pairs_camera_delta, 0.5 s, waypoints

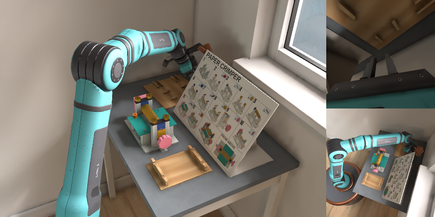R 145 -126 1540, 47 67 58, -3 -64 77, 27. Camera 903, 0 -80 -60

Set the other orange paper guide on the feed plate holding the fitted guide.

position x=+101 y=+39 z=-6 rotation rx=-4.1 ry=+46.3 rz=+12.1
